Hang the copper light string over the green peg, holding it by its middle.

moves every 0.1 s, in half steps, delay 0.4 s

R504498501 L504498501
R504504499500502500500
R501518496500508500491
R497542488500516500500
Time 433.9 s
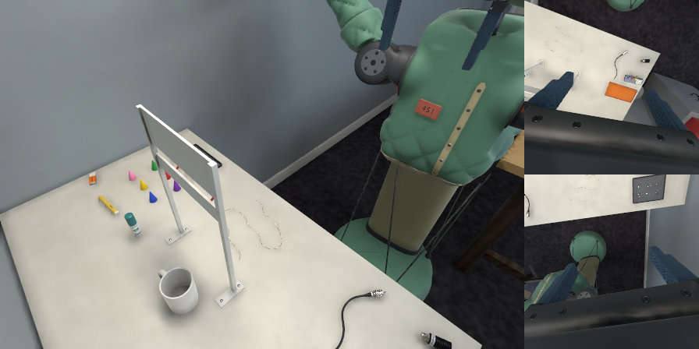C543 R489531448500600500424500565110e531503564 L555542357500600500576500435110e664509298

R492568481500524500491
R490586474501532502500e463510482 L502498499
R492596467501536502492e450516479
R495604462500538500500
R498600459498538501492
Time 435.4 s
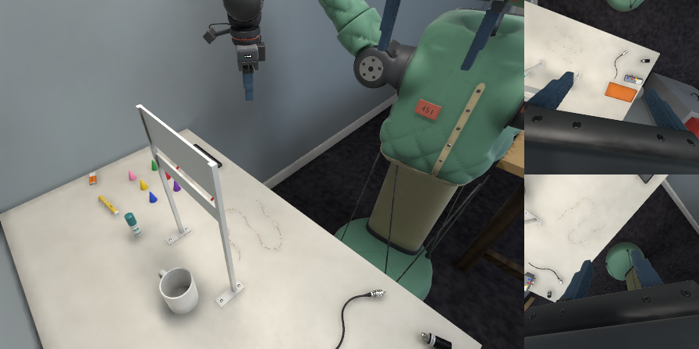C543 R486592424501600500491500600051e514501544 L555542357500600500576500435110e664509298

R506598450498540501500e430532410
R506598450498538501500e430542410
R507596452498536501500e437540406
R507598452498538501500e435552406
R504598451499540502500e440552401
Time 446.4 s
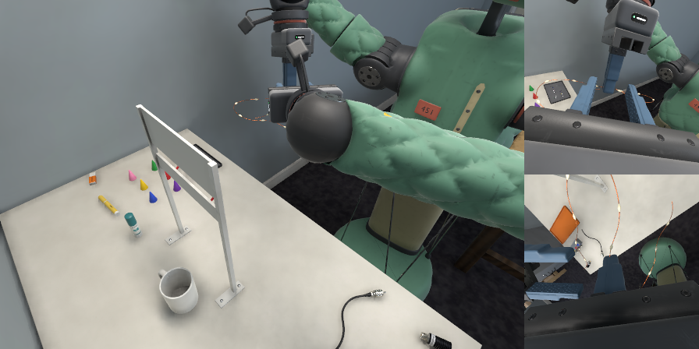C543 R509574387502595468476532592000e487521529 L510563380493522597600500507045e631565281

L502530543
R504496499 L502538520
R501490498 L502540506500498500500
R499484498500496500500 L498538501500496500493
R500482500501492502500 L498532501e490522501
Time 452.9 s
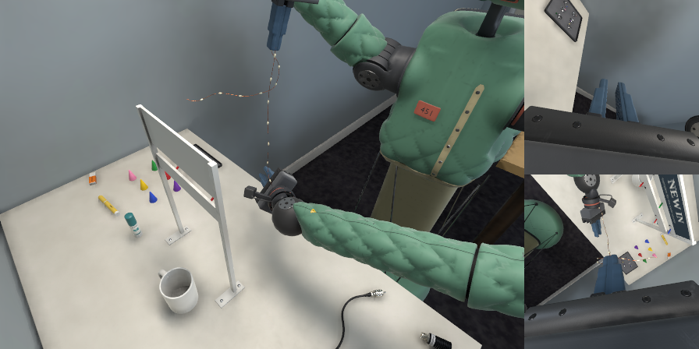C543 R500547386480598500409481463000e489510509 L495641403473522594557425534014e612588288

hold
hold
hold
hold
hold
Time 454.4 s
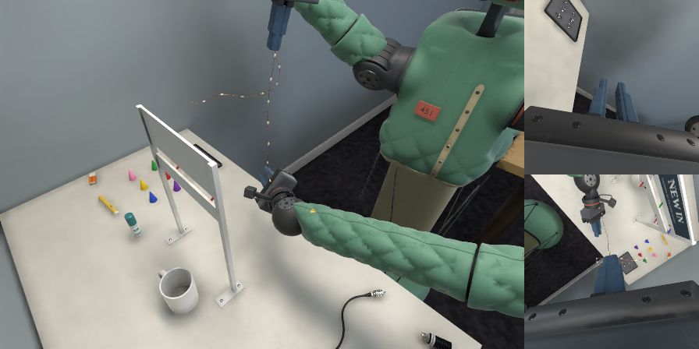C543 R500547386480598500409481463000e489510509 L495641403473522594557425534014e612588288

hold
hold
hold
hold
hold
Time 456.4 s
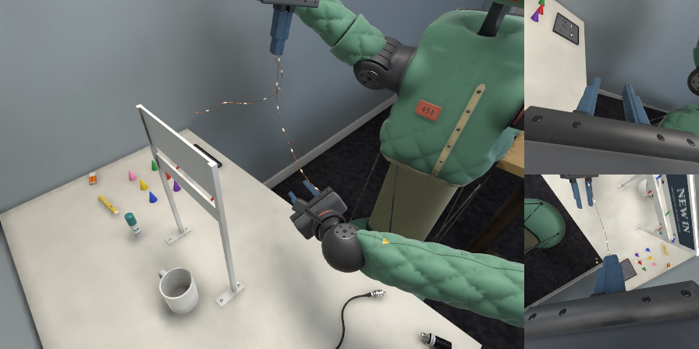C543 R502551388484599493413483454000e485516514 L518626373471524593580452537035e647582273

R519524515491474490500 L504390505492506523500e503470503
R519522515489472491500 L499392517492506523500e490462509
R520524517489472491500 L493392527493504525500e482464511
R520522519489472491500 L490406543492504523500e470472513
R520522517491474492500 L485418555494504521500e457474517
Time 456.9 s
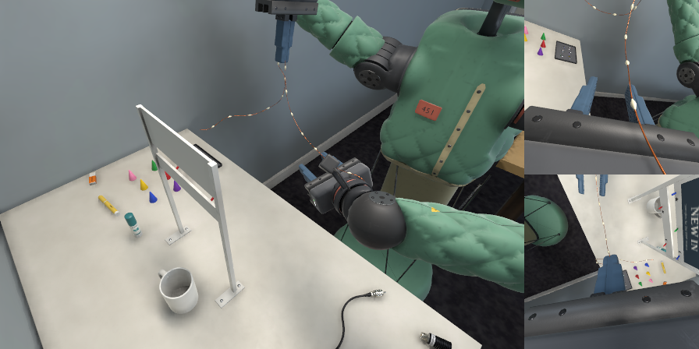C543 R505556392492598484422484439000e482525522 L522598368469524592589473537044e656571272

R518518513492480494500 L482446559496504516500e451484517
R516514512494484493500 L481470558497502511500
R510508507 L489488541
R507506504 L495498526
L501500512
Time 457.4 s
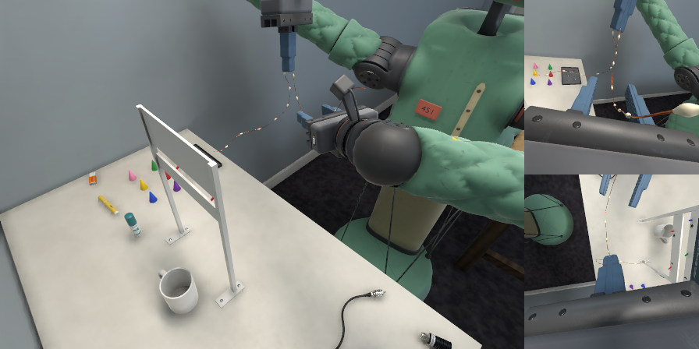C543 R509563396505596474439483423000e478537530 L519573376468525591594495534044e652560275

hold
hold
hold
hold
hold
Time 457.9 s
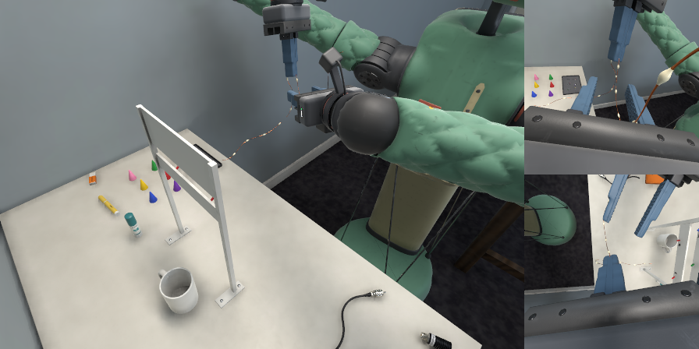C543 R511566398510596472444482419000e477541532 L515570386468525591594500533044e646558277

hold
L504496499
hold
hold
hold
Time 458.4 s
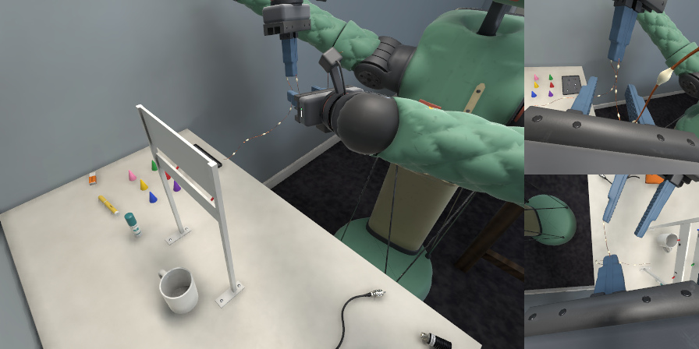C543 R511566398510596472443483419000e477542532 L515570386468525591594500533044e645558278

hold
hold
hold
hold
hold
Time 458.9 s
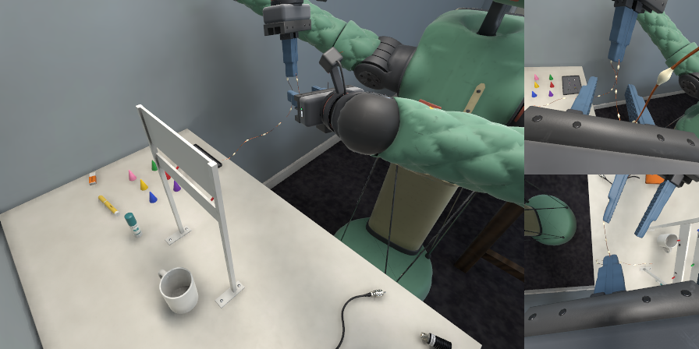C543 R511566398510596472444483419000e477541532 L515570386468525591594500533044e645558278

hold
hold
hold
hold
R502496501501498502500 L507496490
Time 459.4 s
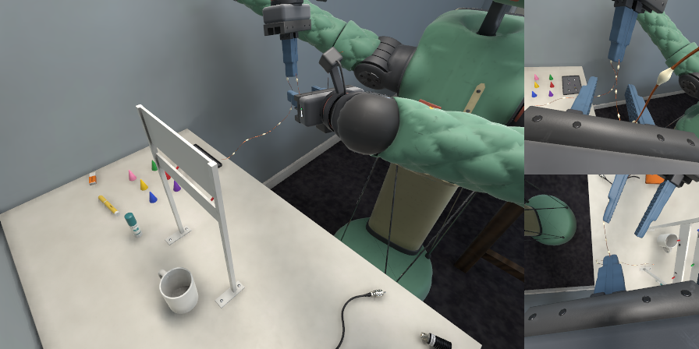C543 R511566398510596472444483419000e477541532 L515570386468525591594500533044e645558277

R504496501503498503500 L514494475
R504496501507500502500 L521488452
R506498500509502504500 L528482433e538512487
R504498499511500503500 L531478422e544508487
R502496501512498505500 L533472420e545504489
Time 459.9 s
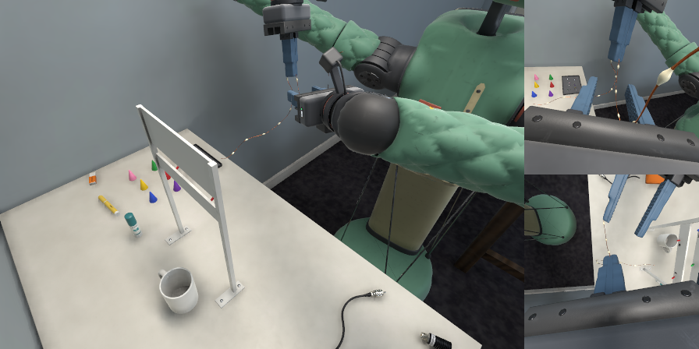C543 R511566398510596472444482419000e477541532 L515570385468525591594500533044e646558277

R502496501512492505500 L531466422e539506491
R503496503510484505500 L530460425e537506491
R502498501507476504500 L527452429e532498495
R504498501505472503500 L524444439e523490500
R504498501502468501500 L521442452e515488502
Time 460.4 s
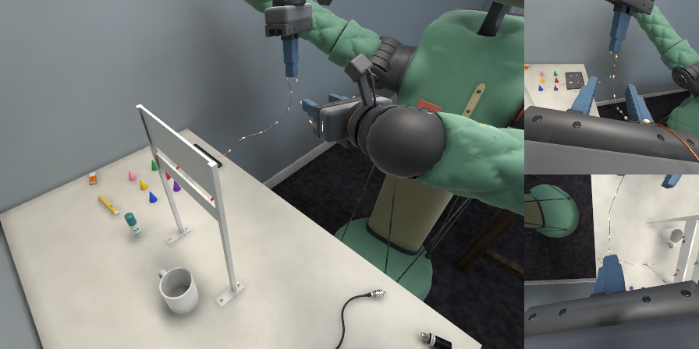C543 R511566398507598481445488417000e478537528 L522566368467524591594500534044e658559274

R504496501500466500500 L516452468e507490502
R502496501500464500500 L509468483
R502496501500466500500
R504496499500476500500
R504498499500486500500e491506484 L504498501
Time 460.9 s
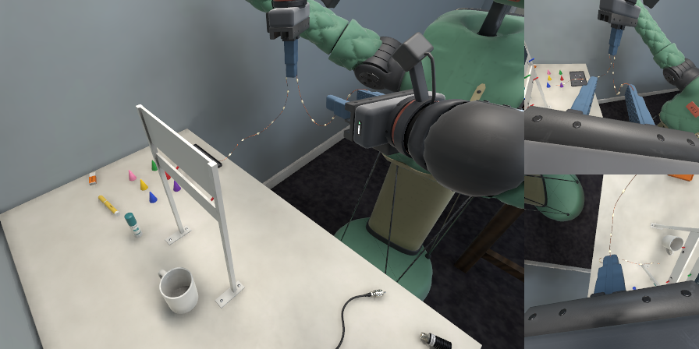C543 R511566398508599488464492407000e477535525 L528554351468525591594500534044e668556273

R504498501500492500500
hold
R504496501 L504496501
hold
hold
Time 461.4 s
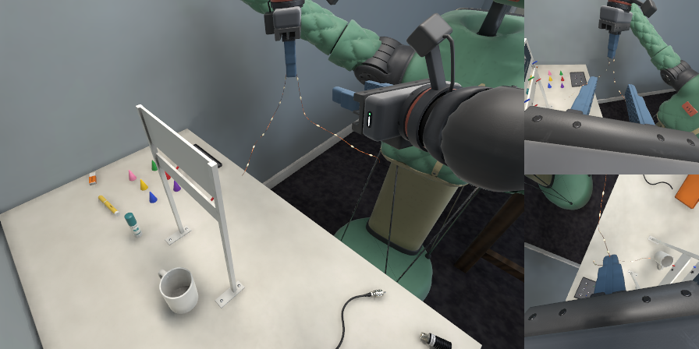C543 R511566398511599490488492401000e476537523 L528550348468525591594500533044e669555273

hold
hold
R506498500
hold
hold
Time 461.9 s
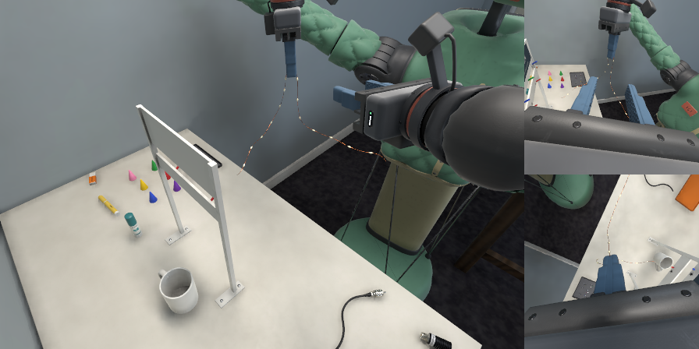C543 R511566398511599490490492401000e475537523 L529550348468525591594500533044e669554273

hold
hold
hold
hold
hold
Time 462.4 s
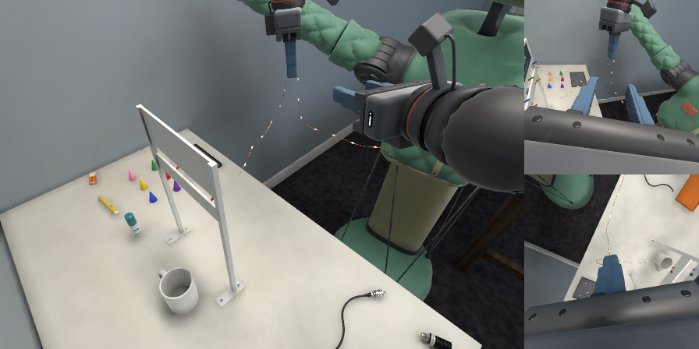C543 R511566398511599490490492401000e475537523 L529550348468525591594500533044e669555273

hold
hold
hold
hold
hold
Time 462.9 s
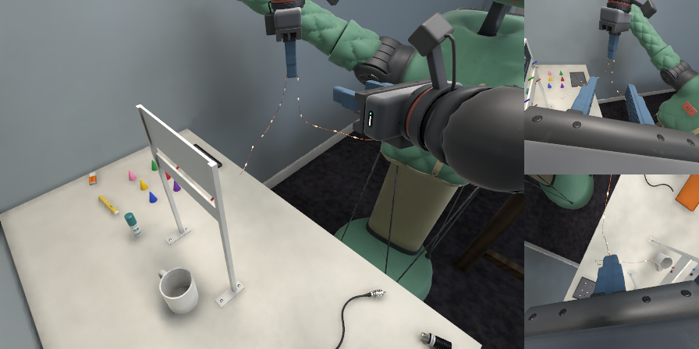C543 R511566398511599490490492401000e475537523 L529550348468525591594500533044e669555273

hold
hold
hold
hold
hold
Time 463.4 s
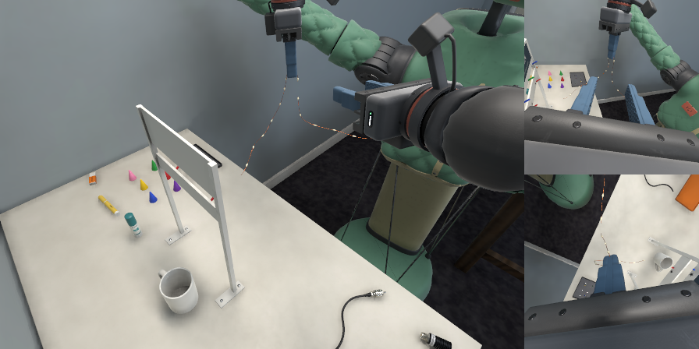C543 R511566398511599490490492401000e475537523 L529550348468525591594500533044e669555273

hold
hold
hold
hold
hold
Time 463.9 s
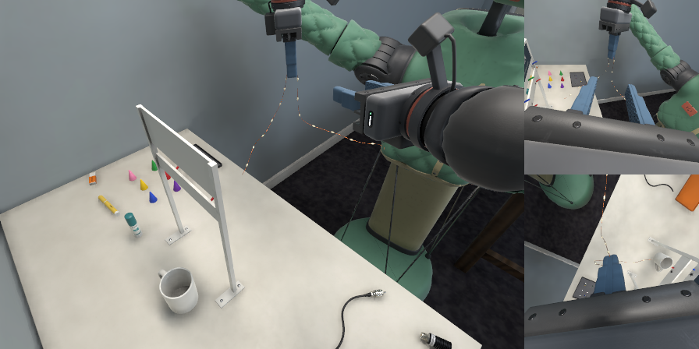C543 R511566398511599490490492401000e475537523 L529550348468525591594500533044e669555273

hold
hold
hold
hold
hold
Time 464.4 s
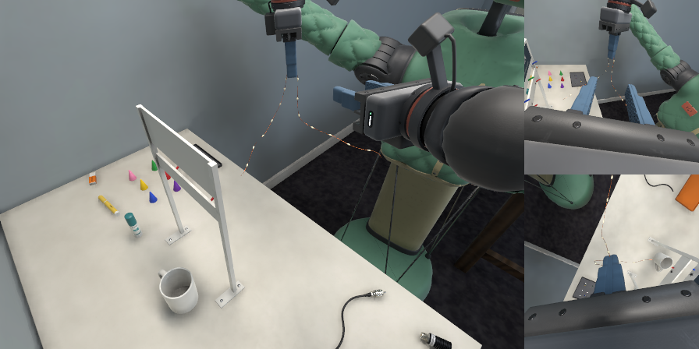C543 R511566398511599490490492401000e475537523 L529550348468525591594500533044e669555273

hold
hold
hold
hold
hold
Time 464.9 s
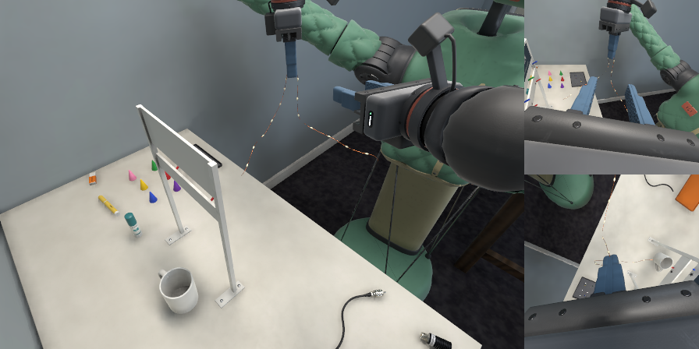C543 R511566398511599490490492401000e475537523 L529550348468525591594500533044e669555273

hold
hold
hold
hold
hold
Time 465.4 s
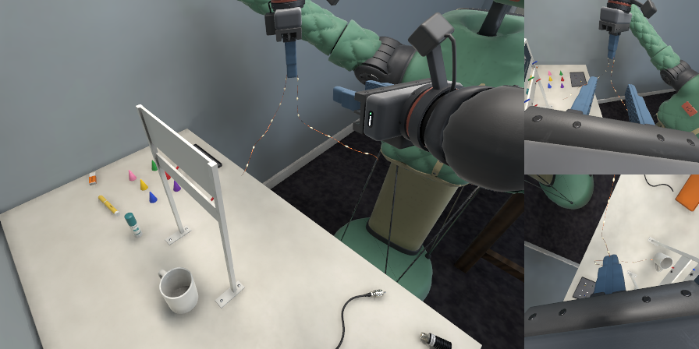C543 R511566398511599490490492401000e475537523 L529550348468525591594500533044e669555273

hold
hold
hold
hold
hold
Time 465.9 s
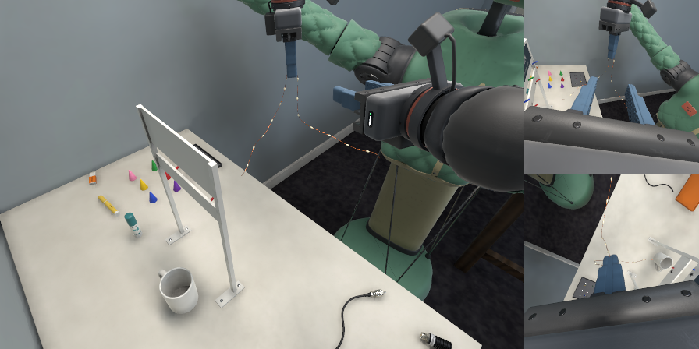C543 R511566398511599490490492401000e475537523 L529550348468525591594500533044e669555273

hold
hold
hold
hold
hold
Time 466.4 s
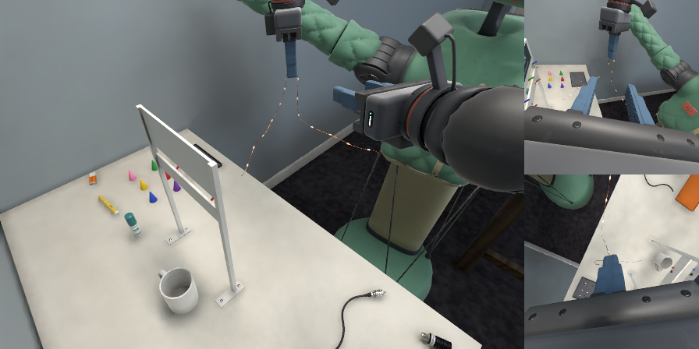C543 R511566398511599490490492401000e475537523 L529550348468525591594500533044e669555273

hold
hold
hold
hold
hold
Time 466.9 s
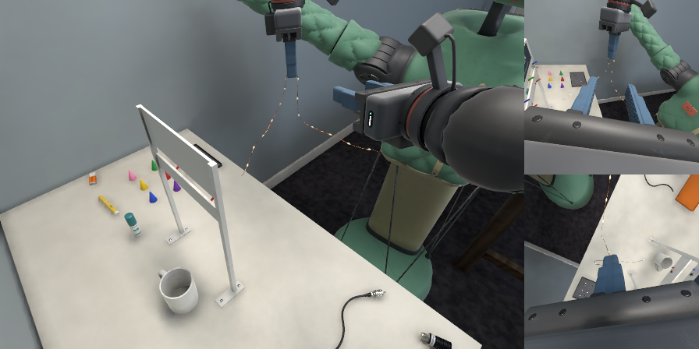C543 R511566398511599490490492401000e475537523 L529550348468525591594500533044e669555273

hold
hold
hold
hold
hold
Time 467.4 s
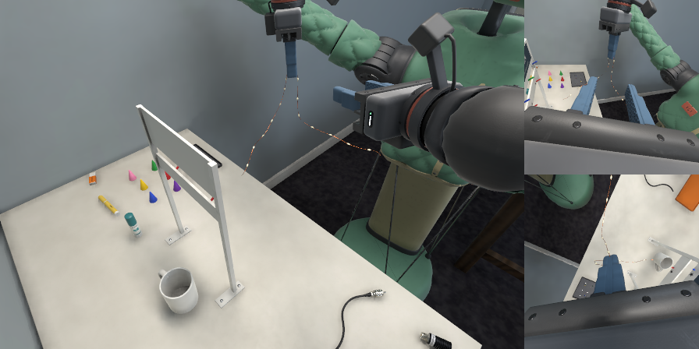C543 R511566398511599490490492401000e475537523 L529550348468525591594500533044e669555273

hold
hold
hold
hold
hold
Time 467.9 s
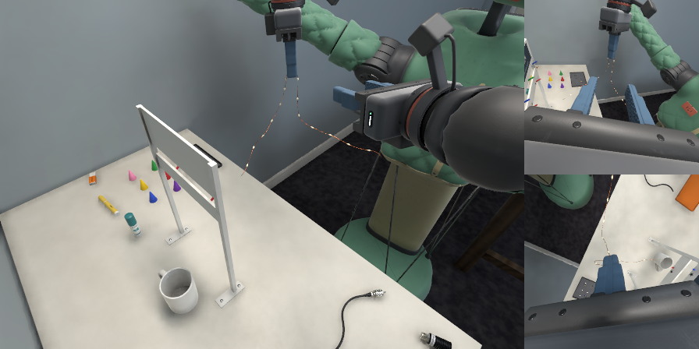C543 R511566398511599490490492401000e475537523 L529550348468525591594500533044e669555273

hold
hold
hold
hold
hold
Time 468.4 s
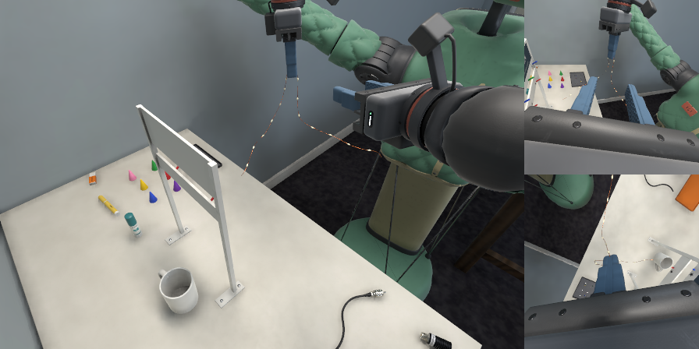C543 R511566398511599490490492401000e475537523 L529550348468525591594500533044e669555273

hold
hold
hold
hold
hold
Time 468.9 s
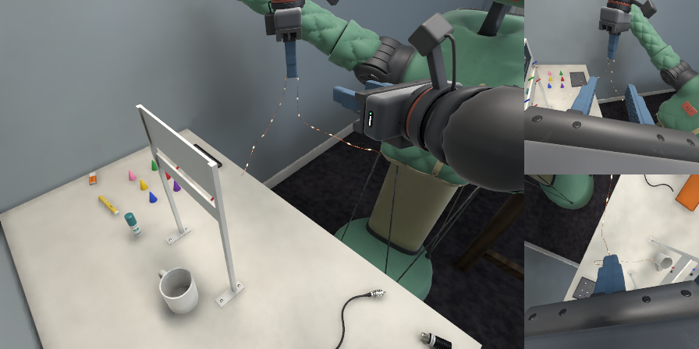C543 R511566398511599490490492401000e475537523 L529550348468525591594500533044e669555273

hold
hold
hold
hold
hold
R504496499498502501500 L501506510500500500514
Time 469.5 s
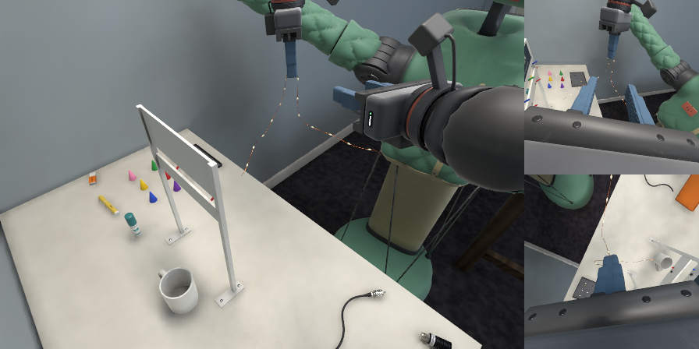C543 R511566398511599490490492401000e475537523 L529550348468525591594500533044e669555273

R504496499498504499500 L497514524
R502496501494506495500 L489528549502500501500
R502496501492508494500 L482540568
R502498501490510493500 L477550584e447520503
R504498501487512491500 L475550591502500501500e441520505
R504496501487512491500 L474548597e435522506
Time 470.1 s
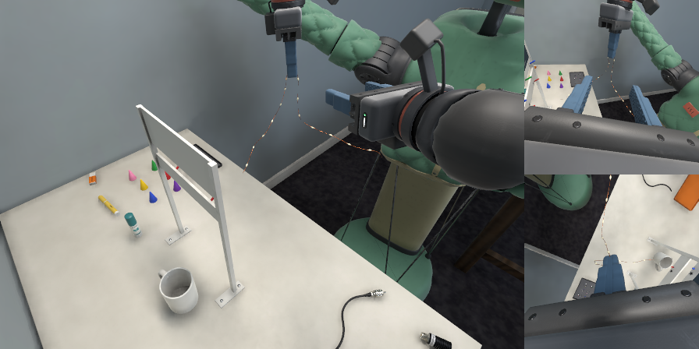C543 R511566398511599489488490401000e475538523 L528552352468525591594500533058e668555273

R504496499488512493500 L474544595502500501500e432520510
R506496498492508494500 L473538593
R506496498494506495500 L472534598502500501496
L472528596
L473522587500498500491e428506523
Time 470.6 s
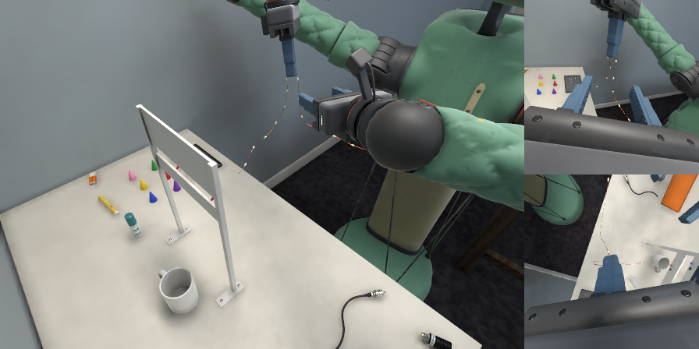C543 R511566398517596478477482404000e475543529 L520565375468522592594500533058e656559274

R504498501 L477516580e433498526
L479514571501500502495e438502524
L482518559e445512520
L487520548501498498488e453516518
L493524531503496489500e466514512
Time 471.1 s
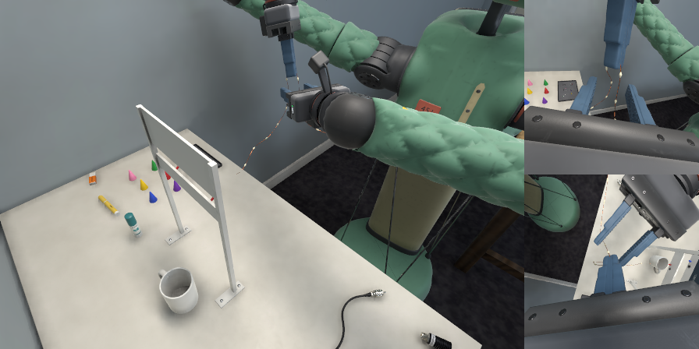C543 R511566398519595474473479406000e475545531 L512574399467521592594500534045e638561279

R504494499 L498526515508494477489e478508509
R504492499500502500500 L500522506512494469500e485500506
R504490501 L499518502513492467495e488496508
R504488501500502500500 L498514501511492466500e488496508
R504486499500502500500 L498514501512492463500e488494508
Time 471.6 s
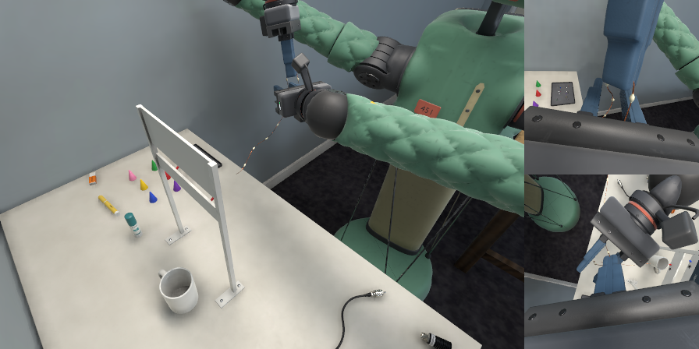C543 R511566398519595474473479406000e475545531 L507580412467521592594494535019e626561284

R504486499502504499500 L498512499513492465500
R504488499 L498514499513492465500
R506488498502502501500 L498514499513492465500
R504488499505502503500 L498514501512492463500
R504486499505504503500 L498514501512492463500
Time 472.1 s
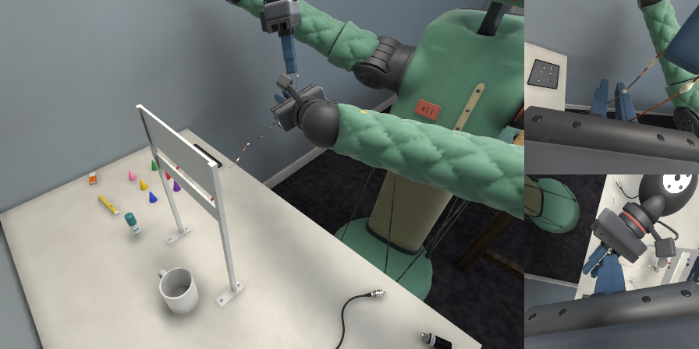C543 R511564398518595473471479406000e475544531 L506585412467521592584461538012e624558286

R504486501505504503500 L498514501513492465500
R504486501505502503500 L498514501513492465500
R504488499505502503500 L498516501511492468500e485488513
R504482499506504505500 L496524501507494475497e484500509
R506472500508504506500 L494534500506496486508e478524504
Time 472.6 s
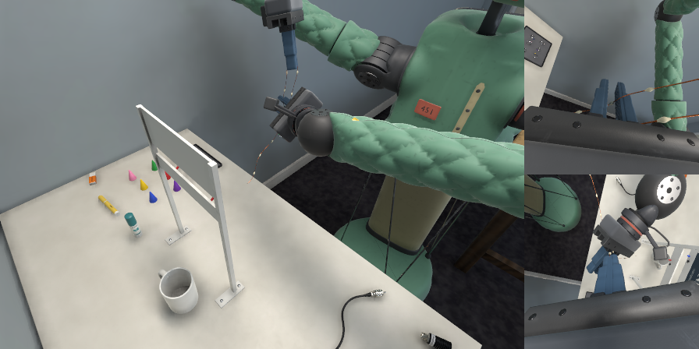C543 R511561397516596476469482407000e476541529 L504590412468521592563432537012e623555288

R506468498510504507500 L489540499
R503468495511504509500 L487546498500500500510
R503464497512502511500e504468465 L487554500499502504500
R504470501 L492540502499502504490
R504480501 L499516502501500504490
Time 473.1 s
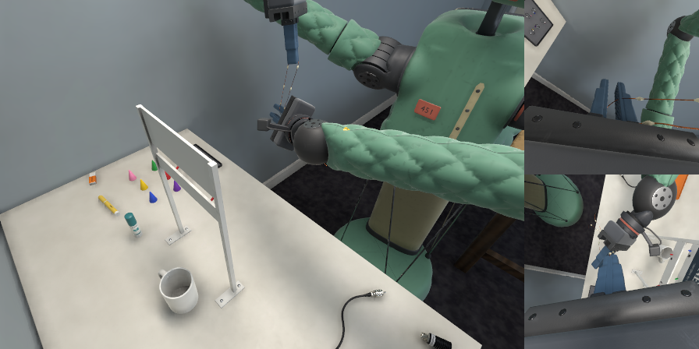C543 R511558397512598482467487407000e477536526 L503596412467521592544417534011e621553289

R502494501502500499500
R505498503
L504496499
L504498499500500500497
hold
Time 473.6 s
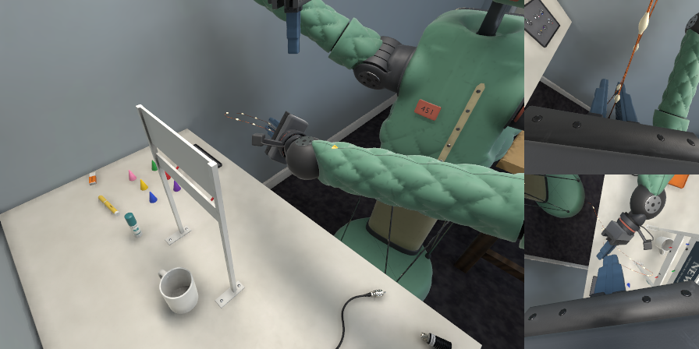C543 R511553396506599488466491406000e479529521 L500605412467521592546418535013e617560290

L502496501500500500503
hold
hold
hold
hold
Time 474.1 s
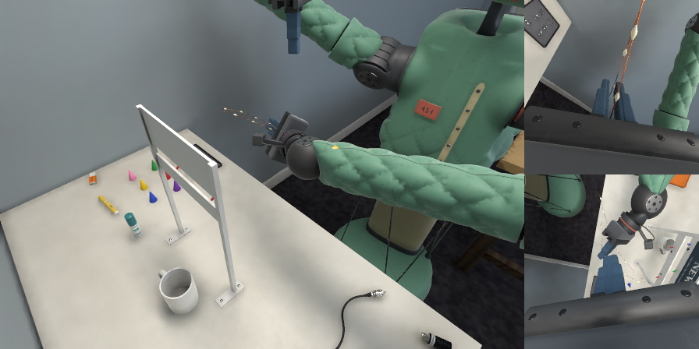C543 R511553396506599489466492406000e479529521 L500605412467521592546418535009e617560289

hold
hold
hold
hold
hold
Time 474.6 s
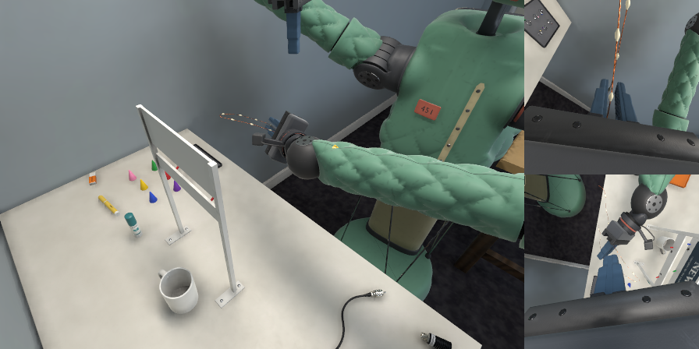C543 R511553397506599489466492406000e479529521 L500605412467521592546418535012e617560289

L504498501500500500488
hold
hold
hold
hold
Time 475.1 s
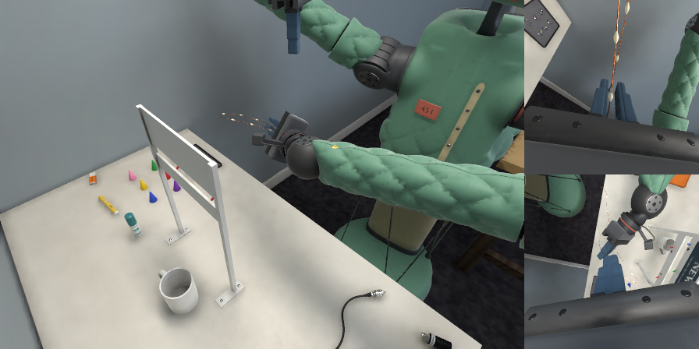C543 R511553397506599489466492406000e479529521 L500605412467521592546418535012e617560289

hold
hold
hold
hold
hold
